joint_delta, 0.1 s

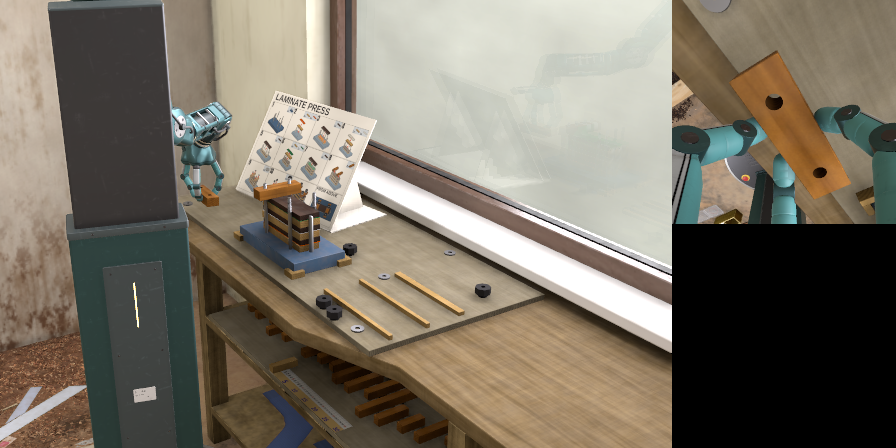R joints 37 29 58 40 -81 96, 500 -230 86, 1 0 -100, -74 -67 -1, 36, tips 0 -22 151, 31 18 153, -19 11 151. Torso joints 788. Base. Camera -1848 65 926, 89 -26 -37, -28 -96 0

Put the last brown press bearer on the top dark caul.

R530463669489412606485t500509497i481489493m508495496 B500500500
